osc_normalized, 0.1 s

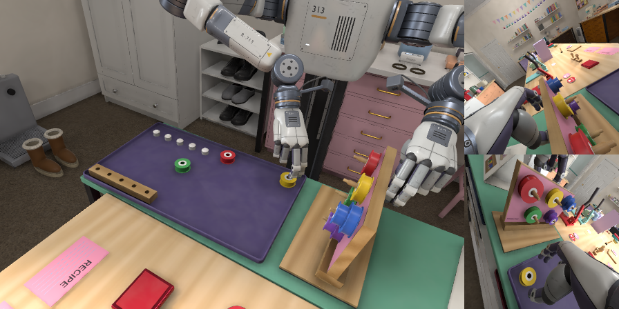R 482 26 69, 0 0 -100, 85 53 0, 62, tips 15 9 125, 24 85 126, 6 86 126, -10 40 66, -21 39 60. L 587 237 162, 28 -16 -95, -96 4 -29, 46, tips 15 -16 124, 24 -77 125, 7 -77 125, -10 -40 66, -21 -39 59. Base. Camera 1086 122 535, -73 -31 -60, -43 90 6

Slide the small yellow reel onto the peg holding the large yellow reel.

[0.000, 0.000, -0.047, 0.000, 0.000, 0.000, -0.14, 0.000, 0.012, 0.000, 0.000, -0.009, 0.000, 0.000, -0.016, 0.000, 0.000, 0.000, 0.000, 0.000, 0.000, 0.000, 0.000, 0.000, 0.000, 0.000, 0.000, 0.000, 0.04, 0.000, 0.000, 0.000, 0.000, 0.000, 0.000, 0.000, 0.000, 0.000, 0.000, 0.000, 0.000, 0.000, 0.000, 0.000, 0.000, 0.000, 0.000]
